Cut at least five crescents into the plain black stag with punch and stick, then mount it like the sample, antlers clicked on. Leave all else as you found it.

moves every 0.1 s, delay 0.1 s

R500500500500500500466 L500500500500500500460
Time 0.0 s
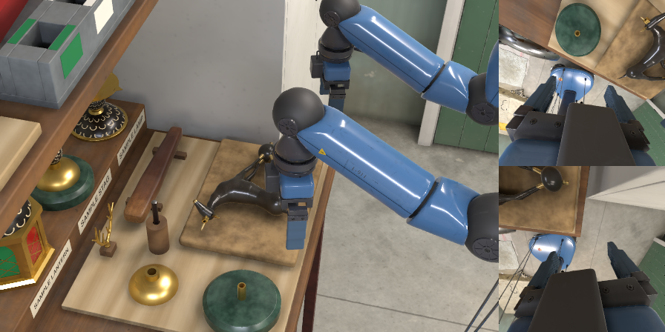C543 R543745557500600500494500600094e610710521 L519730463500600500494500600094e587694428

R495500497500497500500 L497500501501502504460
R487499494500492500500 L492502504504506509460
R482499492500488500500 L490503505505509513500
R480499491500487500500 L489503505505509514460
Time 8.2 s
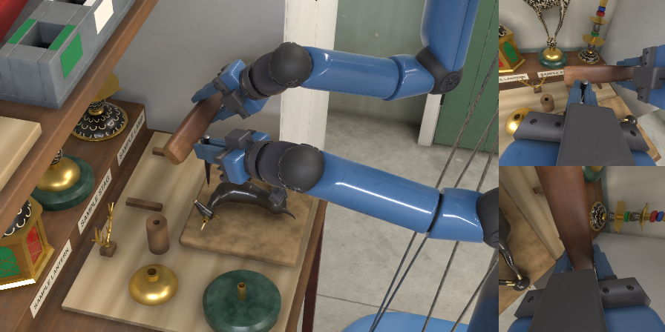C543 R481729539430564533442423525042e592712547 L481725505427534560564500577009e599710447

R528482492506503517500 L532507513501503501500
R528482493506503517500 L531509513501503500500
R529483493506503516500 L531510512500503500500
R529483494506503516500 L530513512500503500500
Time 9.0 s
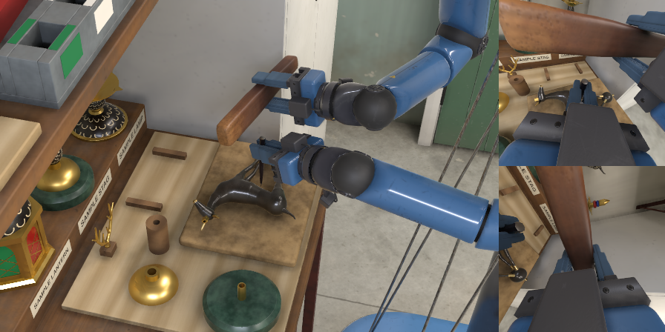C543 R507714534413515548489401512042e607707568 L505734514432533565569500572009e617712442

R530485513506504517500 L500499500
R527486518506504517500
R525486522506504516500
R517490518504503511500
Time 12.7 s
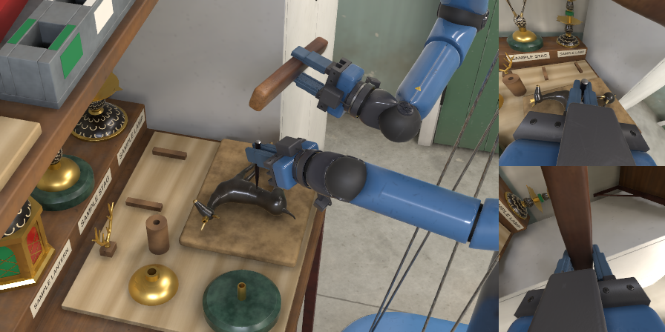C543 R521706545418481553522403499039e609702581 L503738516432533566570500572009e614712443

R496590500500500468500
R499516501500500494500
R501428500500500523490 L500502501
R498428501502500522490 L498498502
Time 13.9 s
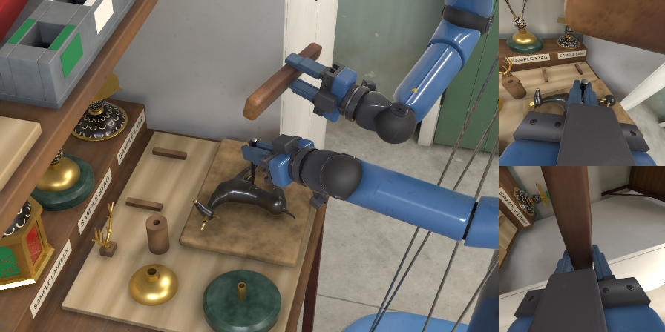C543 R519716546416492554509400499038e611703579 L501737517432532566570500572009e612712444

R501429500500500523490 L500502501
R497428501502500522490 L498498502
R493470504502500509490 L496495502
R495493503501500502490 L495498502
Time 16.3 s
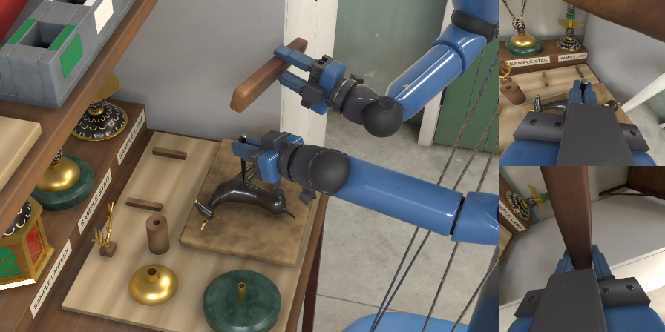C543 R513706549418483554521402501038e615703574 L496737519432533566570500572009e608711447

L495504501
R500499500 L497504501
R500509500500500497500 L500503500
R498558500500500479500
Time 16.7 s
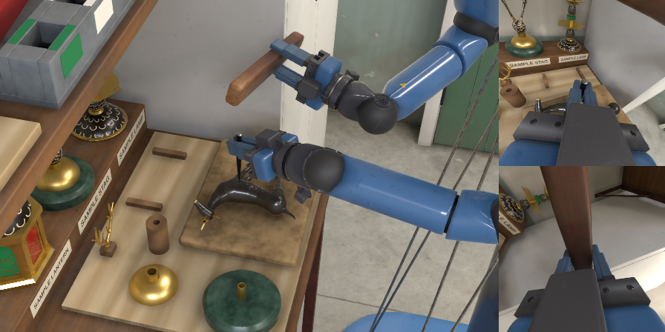C543 R511704549418481554523403500037e616703573 L494736520432533566570500572009e606711447

R497591500500500468500
R499516500500500494500
R501429499501499523490 L500501500
R502429499502500523490 L500494501
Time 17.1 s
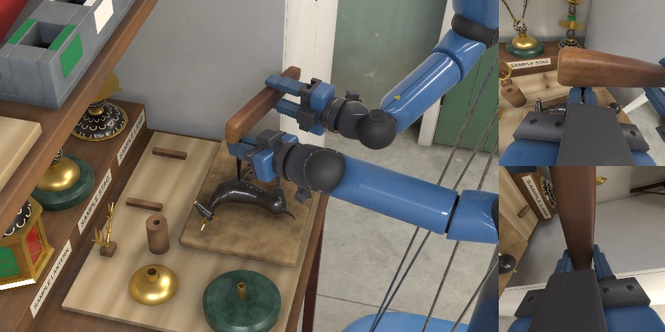C543 R511723549416499554503400502038e615704572 L494736519432532566570500572009e606711447

R502472500501500509490 L500487500
R501494500501500502490 L501488500
hold
hold
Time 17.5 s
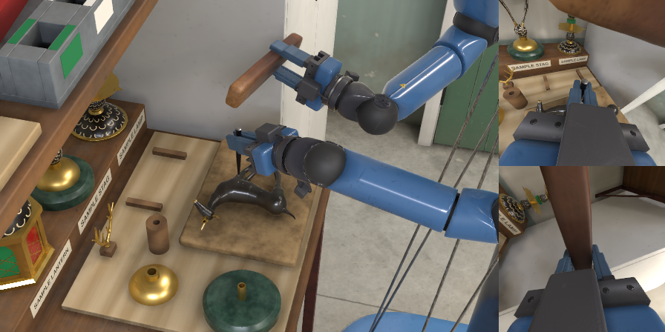C543 R511705549418481554523403500037e616703573 L494733520432533566570500572009e606711447

hold
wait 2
R491504490497499493500 L487495491500499500500
R482509481495498485500 L475491482500497500500
R476511481495497483500 L470490477500496500500
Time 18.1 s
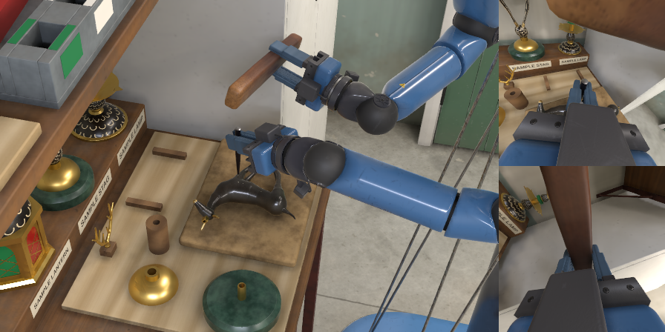C543 R510706547417485554518402501037e615704572 L492732518432533565569500572009e605711448

R474512485495496484500 L469492477500496500500
R474512491494497484500 L469495478500496500500
R473513495494497483500 L470497478500496500500
R473513499494497483500 L471501478500496500500
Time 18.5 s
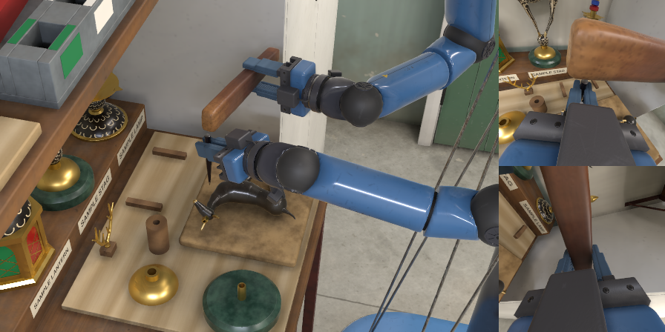C543 R499711541414511550492401509037e609708564 L478729509428533561565500576009e597709449

R474513502495497484500 L471504478500495500500
R475514504495497484500 L471506478500495500500
R475515505494498483500 L471508478500496500500
R476516506494498483500 L473510480500496500500
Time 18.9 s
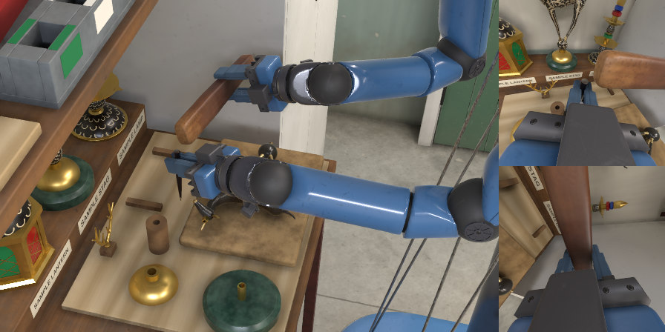C543 R487718542418537544466407515037e603710554 L465730499424533557560500580009e587706449

R477516507495497484500 L477512483
R478516507495497484500 L487515490500498500500
R479518506494498483500 L496518497
R480519506494498483500 L501522500
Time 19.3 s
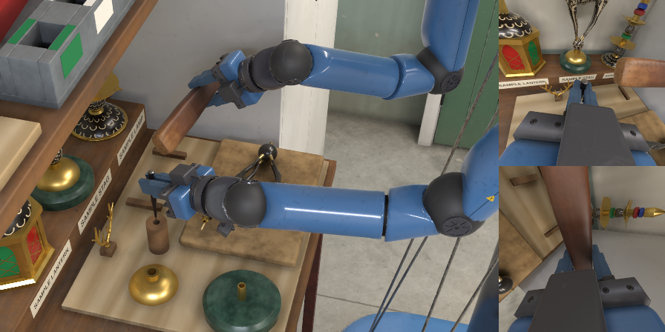C543 R476725545430560538443421520037e590712546 L455736492422533554557499582009e579703448

R481519506495497484500 L502525501
R482520504495497484500 L501528500
R483522503495498483500 L500528500
R484523502494498483500 L500521500
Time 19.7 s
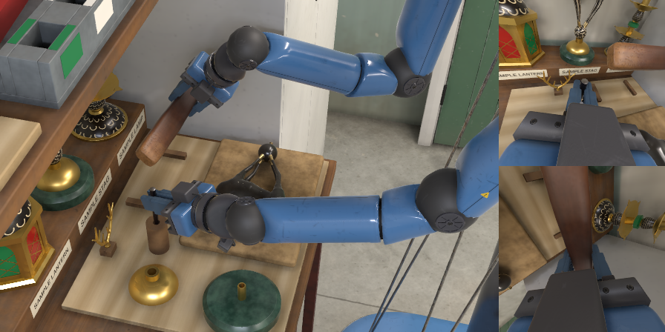C543 R467735547447579530423440523037e574711543 L455747492422532553556499583009e575701449

R486524502494498484500 L500512500
R489525500495497484500 L501506499
R490525499495497483500
R491526498494498483500
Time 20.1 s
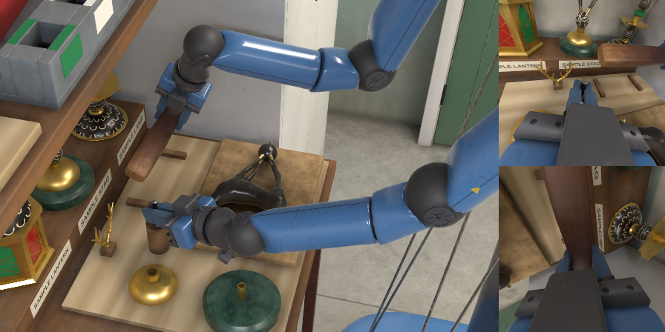C543 R460746548469593521410464524037e557706543 L455754492422533553556499583009e572699449

R493527497494498484500
R495527497495497484500
R496527498495497484500
R498526498495498486500 L500499499
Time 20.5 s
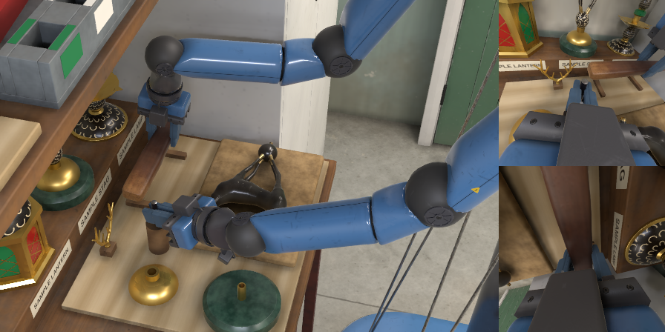C543 R457759547494599513403491522037e540698543 L455754492422533553556499583009e572699449

R500524498496499490500
R501520499498499495500
R501515500
R501508500
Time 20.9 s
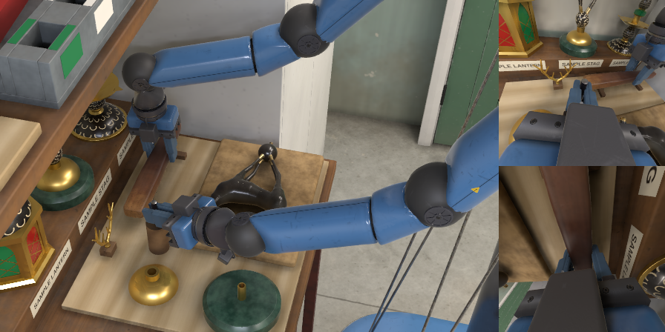C543 R456770547509599508402508520037e527688544 L455754492422533553556499583009e572699449

hold
hold
R501499499500500499529 L500499499500500501523
hold
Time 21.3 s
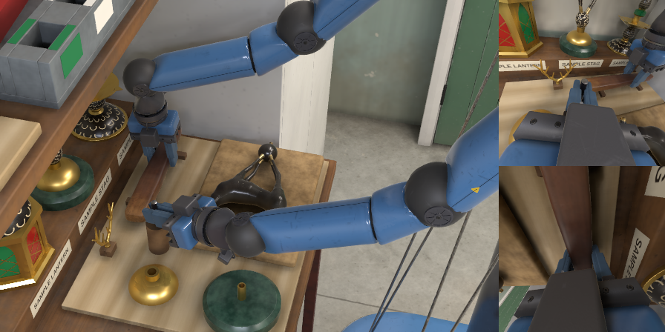C543 R456773547509599508402507519037e526687544 L455754492422533553556499583009e572699449

hold
hold
hold
hold
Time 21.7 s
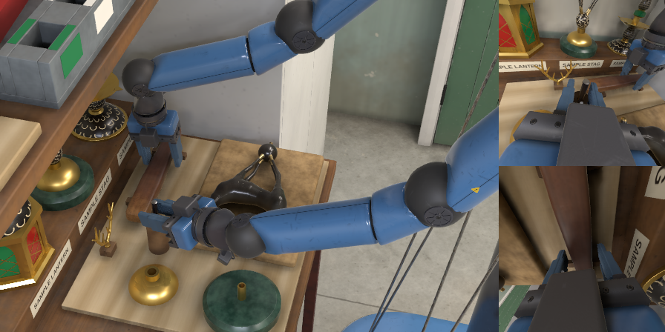C543 R456772547510599508402508519066e525686544 L455754492422532553556500583032e571699449

R500497500500500500506 L502499500
R500482500500501501500 L509496496
R502467499499502501500 L516494490499500499520
R507466496499508502500 L516494488499497496500
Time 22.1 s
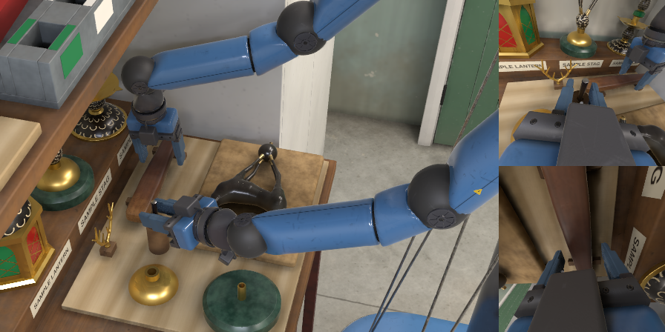C543 R456769547509599508402508520072e527688544 L456753491422532553556500583032e574701449

R511472493499514503500 L512495487498493494500
R513478491498517503500 L508497487497491493500
R513480491498518504500 L506498486497491492500
R515481490498518504500 L503500485498490491500
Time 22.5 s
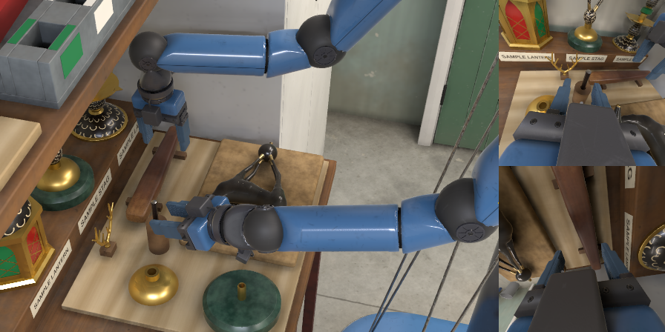C543 R460756544506600504407504537072e536695544 L462751485421540545549498587049e584705447

R517482489498518503500 L501502484497490491500
R518484488498518503500 L500503484497490491500
R519485488498517504500 L500503484497490491500
R520488487498517504500 L499504484497490491500
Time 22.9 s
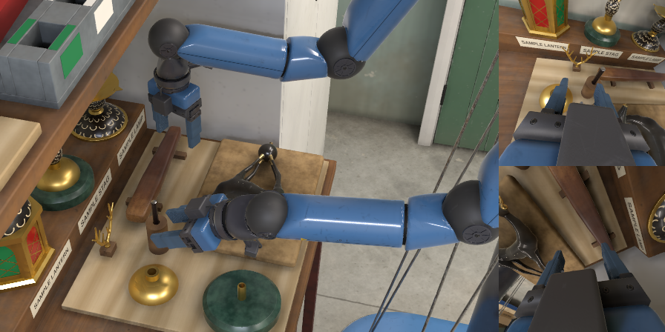C543 R467748539501600501421500561072e545701543 L462752479421553532535497593052e587706447

R521490487498517503500 L499505484497490491500
R522493487497517503500 L499506484497490491500
R522496486497517504500 L499505485497490491500
R522498486498518504500 L501505485497490491500
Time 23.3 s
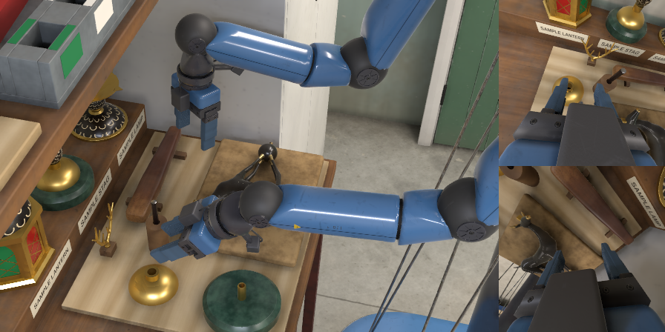C543 R476744533494600498440498580072e556706542 L462754471425564517520497598052e584705448

R522499486498518504500 L502505485497490492500
R522500487498517503500 L501503491498494495500
R522502487498517503500
R522504486498517504500
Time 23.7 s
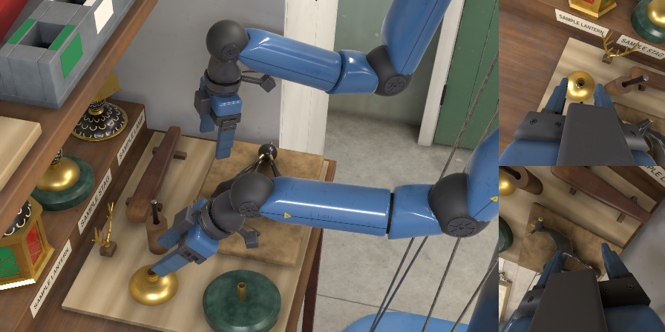C543 R486743527487599498463498593072e568710542 L462756466431573505507500600052e581704449

R522505487498517504500 L501500500
R522506488498517504500
R521507487498517504500
R521508487498518504500
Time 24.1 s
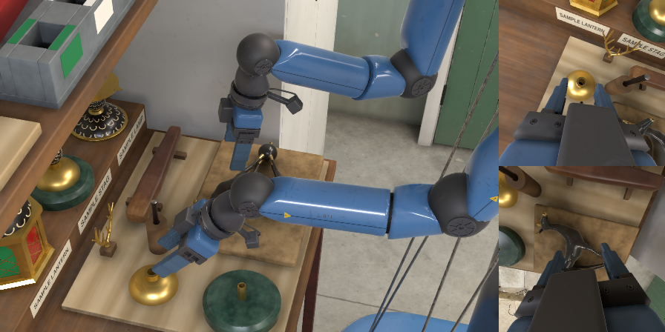C543 R495745521481598499489499599072e580712543 L463756466432573505507500600052e581704449

R521508487498518503500
R521509488498517503500
R519509489498516504500
R512505493498510503500
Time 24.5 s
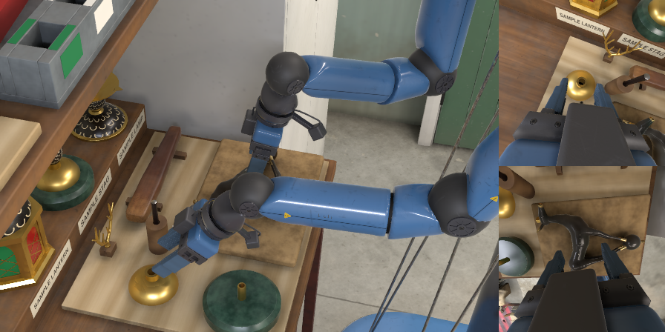C543 R505749516475597503516501599072e590712546 L463756466432573505507500600052e581704448

hold
hold
hold
hold
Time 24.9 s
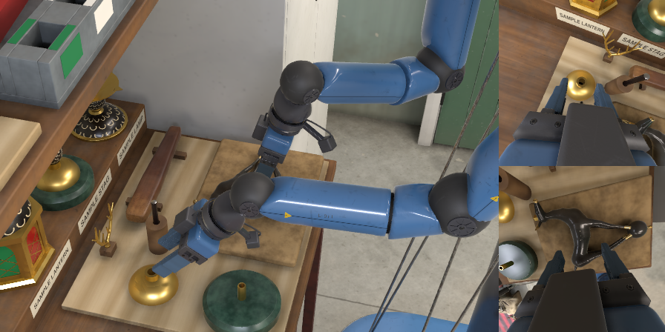C543 R508750514473596503525504597072e593712548 L463756466432573505508500600052e581704448

R496517501 L491513502
R491534501500499499500 L484524505
R490536501 L486520504
R491529501 L490513502
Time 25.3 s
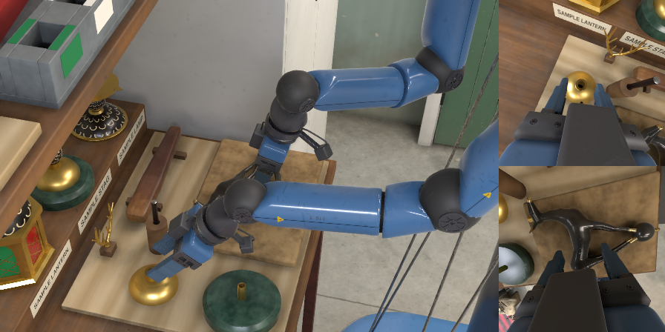C543 R506758514474596503524503597072e592712547 L459762467432573505507500600052e576701450

R494519501 L492509500
R497511501 L495507500
R500505500 L498503500
hold
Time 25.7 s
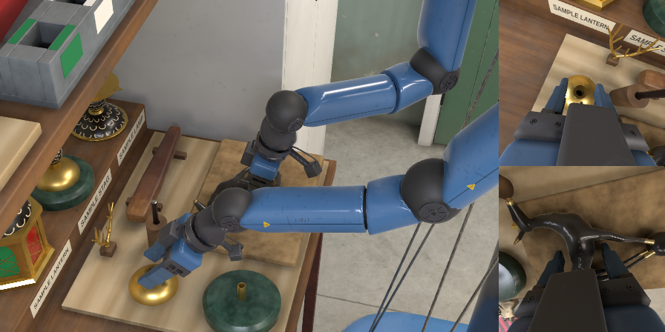C543 R503768515474597503524503597072e590712547 L455767467432573505508500600052e570698451

hold
R500500500500500500460 L500500500500500500460
R500500500500500500460 L500500500500500500460
R500499500500500500460 L500500500500500500460
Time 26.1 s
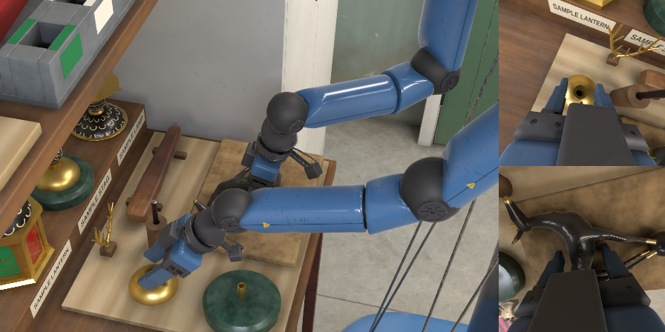C543 R503768514474596503524503597072e590712547 L455767467432573505508500600052e570698451

R500499500500500500460 L500500500500500500460
R500500500500500500460 L500499500500500500473
R500500500500500500490
R500500500500500500490
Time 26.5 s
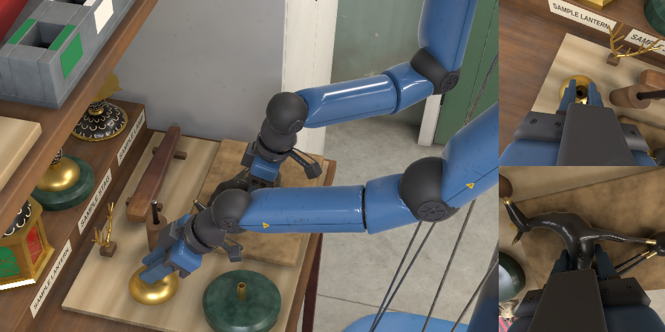C543 R503768514474597503524503597048e590712547 L455767467432573505508500600024e569698451

R500500500500500500490
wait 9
R500490500 L500490500
R500480500499500500500 L501482500500501500500
R499475497494498500500 L503479501500505500500
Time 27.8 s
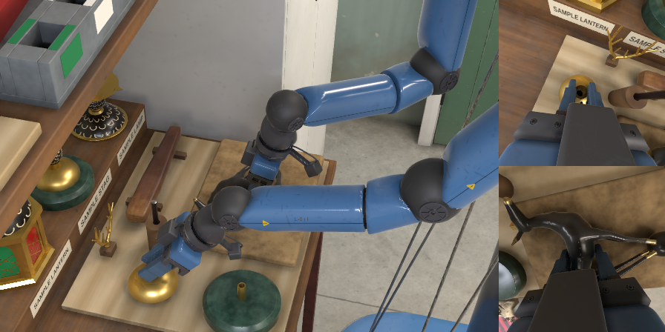C543 R503766514474597503524504597048e590712547 L455764467432573506508500600024e570698450

R500473493488497500500 L506479501500510500500
R501473491484496500500 L511479502500513500500
R500475489483495500500 L515480503500515501500
R498476488484496500500 L518484502500516501500
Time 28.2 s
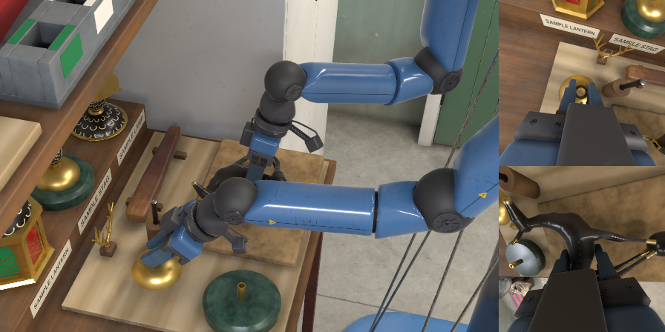C543 R503755511475595483519522596048e592712547 L458755468434573516523500597024e575701448

R498476487484496500500 L519486502500517500500
R497477486483496500500 L521489502500517500500
R497478485483496500500 L522490501500516500500
R497478484484495501500 L523492500500516500500
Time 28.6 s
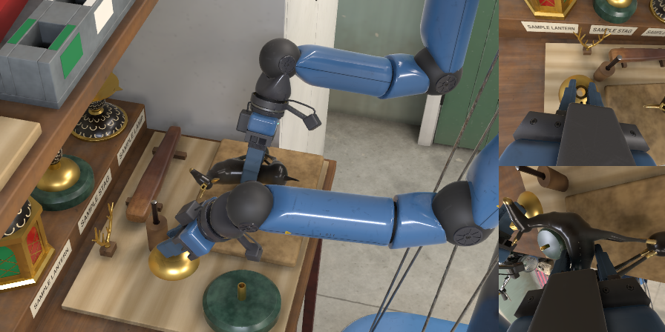C543 R501745505477588457513546588048e591712546 L467750469440573533547500588024e582704445

R498478483484495500500 L523492499500516501500
R497479482483496500500 L524494497500516501500
R496480481483496500500 L524496496500517500500
R497481481483496500500 L523498494500517500500
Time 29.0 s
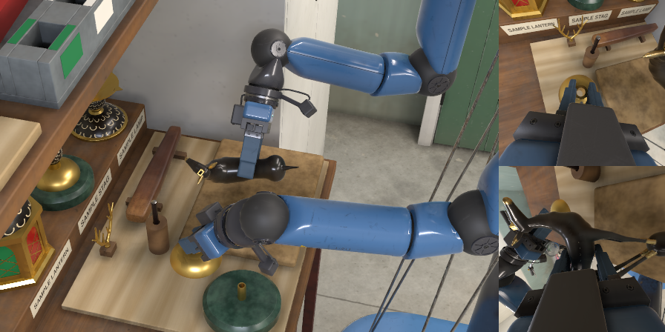C543 R500736497481574435507567574048e588712546 L477747468449573546568500574024e587707442

R497480481483496500500 L522498491500516500500
R497480481484495500500 L521500489500516500500
R497479482484495500500 L521501488500516500500
R497479482483496500500 L520502487500516500500
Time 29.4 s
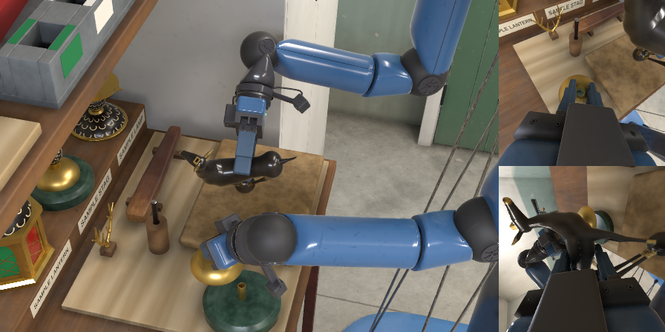C543 R498728489487555417503584555048e584712545 L487747464462572558584500554024e589707439

R497479483483496500500 L520502487500516500500
R497479484483495500500 L522502488499516499500
R498478485483495499500 L521501491499515500500
R498476486483496499500 L513500495500509500500
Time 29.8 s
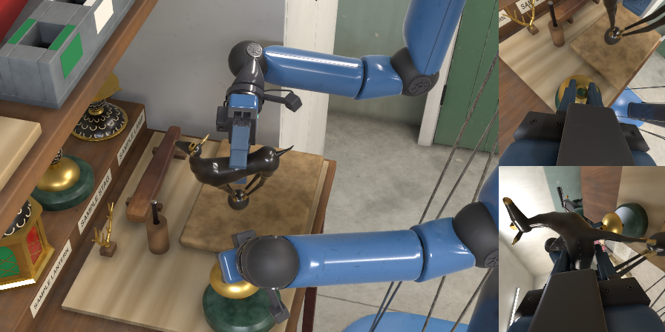C543 R496719481493531405500595531048e580712545 L496748458478573565595500532024e588707436

R498476486483496500500
R498475487483496500500 L501499500500501500500
R499477489484496500500
R500485494490497500500
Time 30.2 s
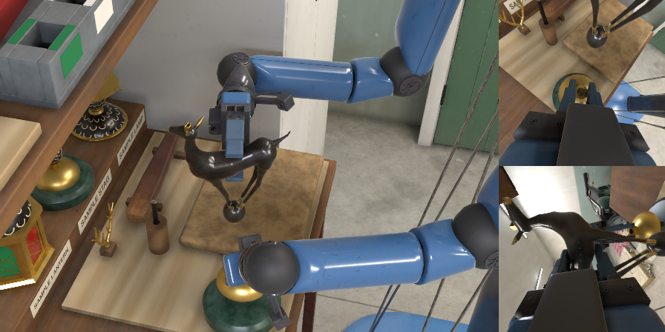C543 R495709475500506400500600506048e575711544 L498748457482573566596500527024e587707435

R501494499497499500500
hold
hold
R501499500
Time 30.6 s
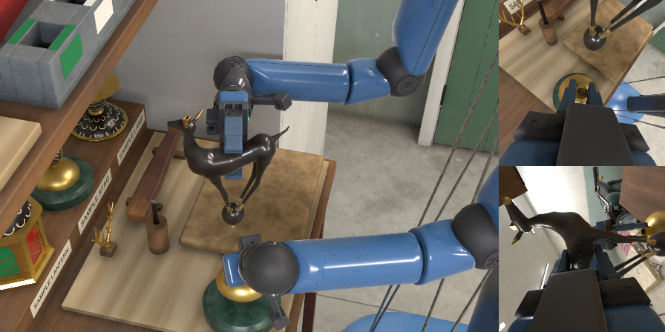C543 R495707474501501400500600501048e573711544 L498748457482573566596500527024e587707435

hold
L500502500
L499507500500499500500
L499510500
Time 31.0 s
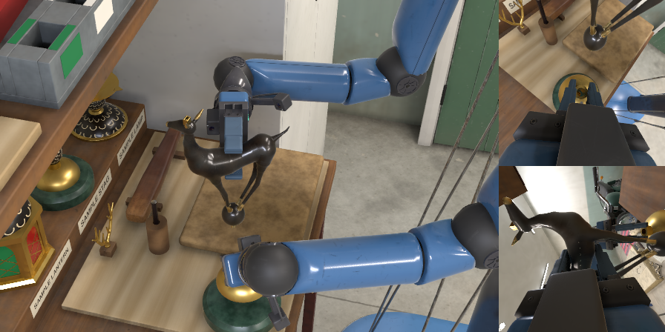C543 R495707474501501400500600501048e573711544 L498749457481573566596500527024e587706435

L500510500
L501512500
L501516500
L501517500
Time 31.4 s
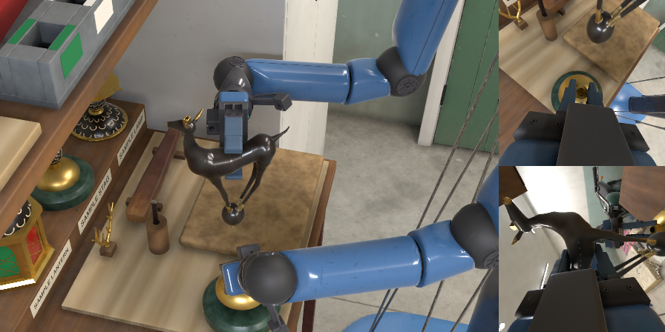C543 R495707474501501400500600501048e573711544 L498755457481573566596500527024e587706435

L501513500
R501499497 L501509500499500500540
R502501492 L501504500499500500540
R503503488 L501501500500500500540
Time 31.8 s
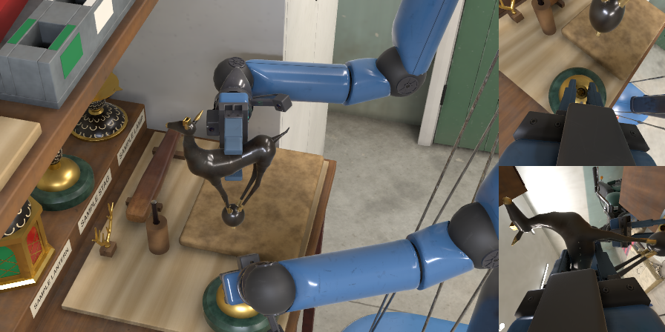C543 R495707473501501400500600501048e573711544 L498760457481573566596500527024e586706435

R503503486 L501501500500500500540
R503502486 L500499500500500500540
R503502487 L500499500500500500540
R503501487499501501500 L501499500500500500530
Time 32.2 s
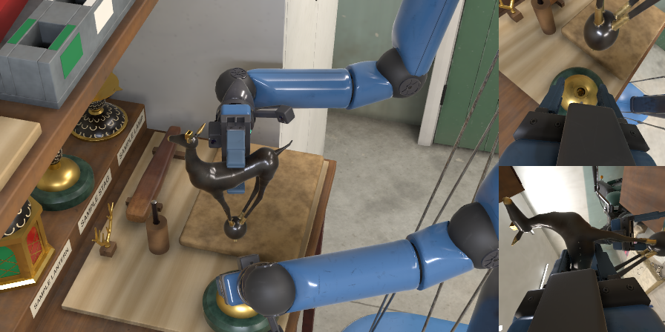C543 R496709467501501400500600501048e573711543 L498760457481573566596500527064e586706435

R503501487
R504501487 L502502498502500501500
R503501486 L502506494505500502500
R503503486 L503508491507500502500
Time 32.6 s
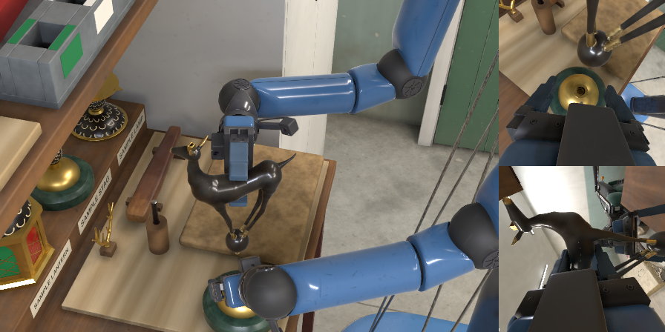C543 R497710461500500400499600500048e574711542 L498761457481571567596500527094e586706435

R503504487 L503509490508500502500
R503505488 L503509491507500502500
R502506489 L502507494505500502500
R503508490 L502507498
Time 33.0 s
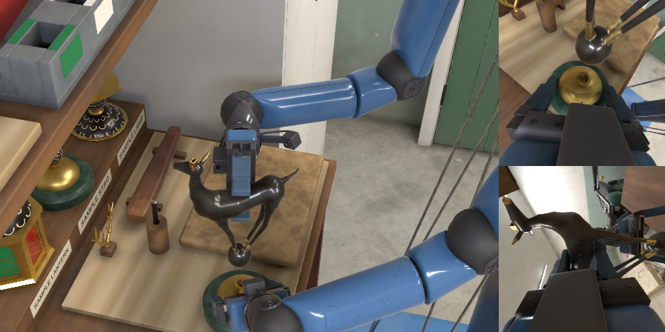C543 R498713455500500400499600500048e573711540 L499765453479563575596500527094e585705432

R502508491500501500500 L501507500501500500500
R502506493 L501505500
R501503497
hold
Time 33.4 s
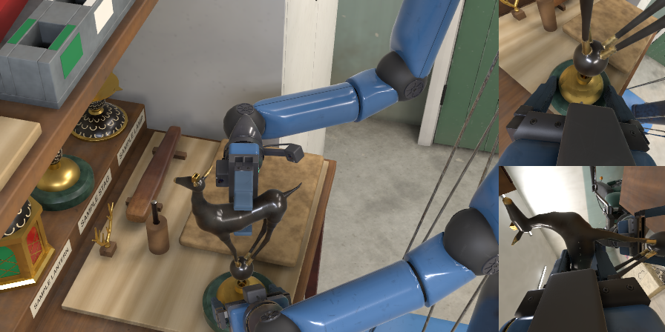C543 R499716451500501400499600501048e573710540 L499767452478561576596500527094e583705431

hold
hold
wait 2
R500500500
R500503501
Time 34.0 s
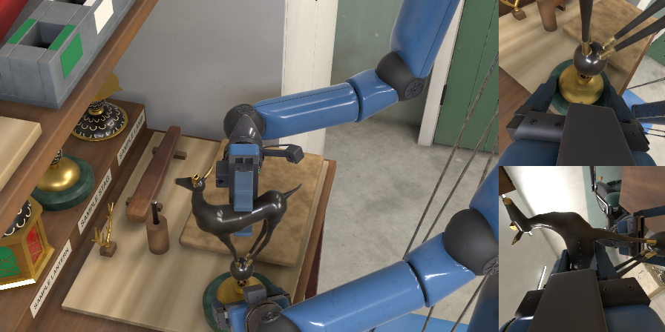C543 R499717451500501400499600501048e573710539 L499767452478561576596500527094e584705431

R500504501
R499504500
R499503499
R499502499
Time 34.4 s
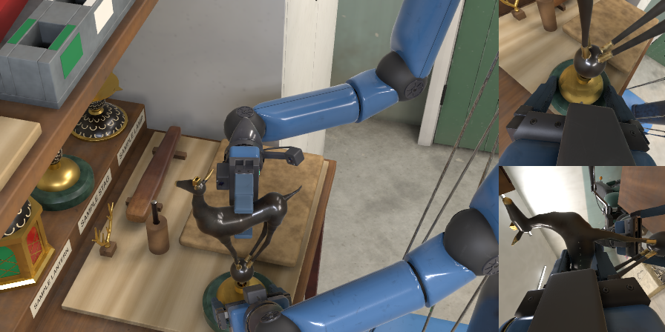C543 R499719451500501400499600501048e573710540 L499767452478561576596500527094e584705431

R500502500
R500501500
R500501500
R500501500
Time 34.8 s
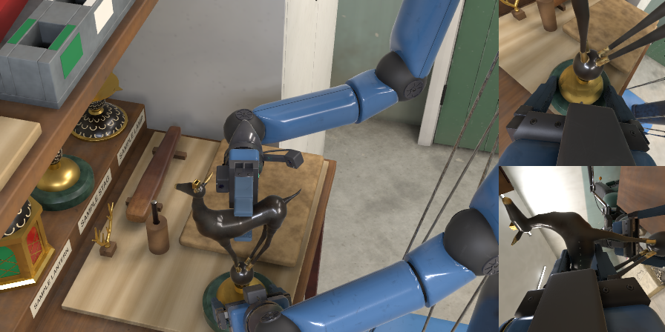C543 R499720451499501400499600501048e573710539 L499767452478561576596500527094e584705431

R500502500
R500503499
R500504499
R500499499 L499500499500500500500
